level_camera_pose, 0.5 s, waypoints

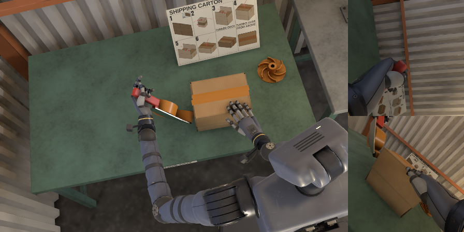R 94 1548 571, -23 87 42, -42 -48 77, 30, tips 56 104 74, 27 144 97, 5 153 101, -17 145 97, -40 123 83. L -276 1337 696, 46 -47 76, 74 -28 -62, 0, tips 22 -75 101, 21 -81 128, 6 -33 75, -9 -27 70, -22 -31 98. Base. Camera 1674, -11 92 37, 99 12 0
R524887393477587542458452577030t500500500i500500500m500500500r500500500l500500500 L431834424546453576574472438000t500500500i500500500m500500500r500500500l500500500 B500500500

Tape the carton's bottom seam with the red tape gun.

R524889393479590538457456579014t499500500i500493507m500493508r501495505l501500503 L431834424545453576573471438000t501484482i500517499m500501499r500501496l501502498
